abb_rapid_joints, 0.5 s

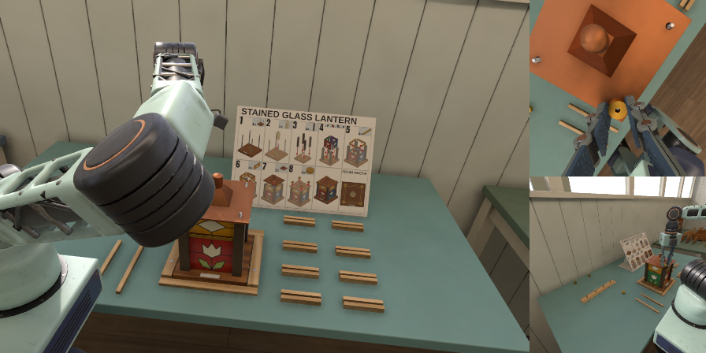R joints -60 -64 -67 132 -56 89 -120, 241 -223 212, 0 -1 -100, -69 -73 0, 23. Torso joints 357. Base. Camera -375 -400 657, 86 2 -51, 7 -99 8
MoveAbsJ [-59.7,-64.5,-66.7,131.5,-56.4,88.9,-120.5], vmax, fine, tool0;
g_MoveTo 23.3;
Set_torso [357.1];
Set_base [0.0,0.0,0.0];

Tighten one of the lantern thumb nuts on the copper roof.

MoveAbsJ [-52.5,-48.9,-70.8,131.2,-47.4,75.6,-69.6], vmax, fine, tool0;
g_MoveTo 0.1;
